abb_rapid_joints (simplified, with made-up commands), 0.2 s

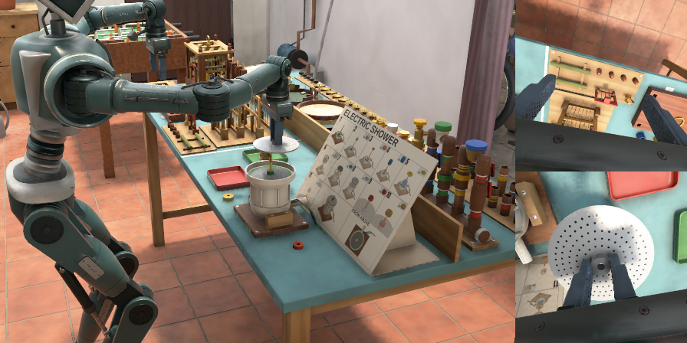R joints 87 33 -84 71 -94 94 -140, 568 -209 157, -1 0 -100, 3 100 0, 23. L joints 110 71 -92 122 -76 101 -127, 360 294 253, 0 0 -100, 0 100 0, 110. Torso joints 385. Base. Camera -124 -1718 791, 35 84 -41, 92 -39 0
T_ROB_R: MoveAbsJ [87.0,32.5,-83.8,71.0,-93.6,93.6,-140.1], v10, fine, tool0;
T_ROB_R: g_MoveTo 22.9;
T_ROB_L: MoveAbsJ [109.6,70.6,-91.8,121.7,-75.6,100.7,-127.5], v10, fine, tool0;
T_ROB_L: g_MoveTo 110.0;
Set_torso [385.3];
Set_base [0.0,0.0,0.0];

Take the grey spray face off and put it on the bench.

T_ROB_R: MoveAbsJ [84.0,24.6,-85.1,62.1,-95.7,89.3,-141.2], v300, fine, tool0;
T_ROB_R: g_MoveTo 1.1;
Set_base [-0.1,0.0,0.0];
